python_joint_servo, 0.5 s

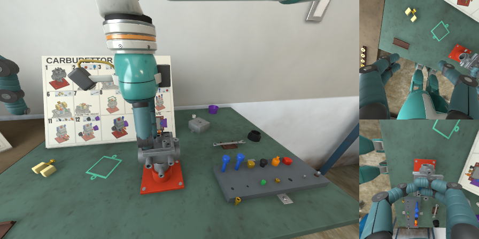R joints 90 31 -75 101 -95 87 -97, 386 19 136, 0 0 -100, 99 10 0, 0, tips 0 -9 130, 12 -1 127, -12 9 131. L joints 89 79 -71 125 -80 86 -4, 369 235 220, 1 0 -100, 34 -94 0, 80, tips 0 49 146, 12 -48 146, -12 -48 146. Torso joints 480. Base. Head -9 29. Camera 198 -14 282, 87 -13 -48, -15 -99 0
right.servo_j([1.577, 0.534, -1.304, 1.771, -1.657, 1.524, -1.692])
right.gripper.move(0.000)
right.move_thumb(0.000, -0.009, 0.130)
right.move_index(0.012, -0.001, 0.127)
right.move_middle(-0.012, 0.009, 0.131)
left.servo_j([1.560, 1.383, -1.243, 2.181, -1.405, 1.492, -0.076])
left.gripper.move(0.080)
left.move_thumb(0.000, 0.049, 0.146)
left.move_index(0.012, -0.048, 0.146)
left.move_middle(-0.012, -0.048, 0.146)
torso.move(0.480)
base.move(0.000, 0.000, 0.000)
head.move(-0.150, 0.500)

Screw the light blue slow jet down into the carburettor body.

right.servo_j([1.546, 0.537, -1.270, 1.761, -1.679, 1.551, -0.640])
right.move_thumb(0.000, 0.010, 0.116)
right.move_index(0.012, -0.009, 0.121)
right.move_middle(-0.012, -0.011, 0.119)
left.servo_j([1.560, 1.381, -1.243, 2.180, -1.405, 1.493, -0.076])
left.gripper.move(0.081)
head.move(-0.147, 0.499)
